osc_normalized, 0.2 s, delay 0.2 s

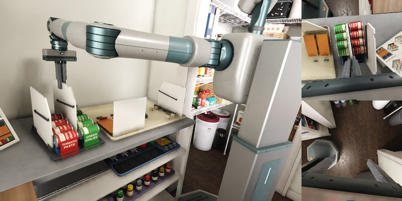R 278 -496 143, 0 0 -100, 0 -100 0, 128. L 356 814 259, 0 0 -100, -40 91 0, 6. Base. Camera -527 752 467, 87 -40 -29, -39 -92 10

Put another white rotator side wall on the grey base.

[0.000, 0.000, 0.000, 0.000, 0.000, 0.000, -1.00, -0.002, 0.000, -0.051, 0.000, 0.000, 0.000, 1.00, 0.000, 0.000, 0.000]
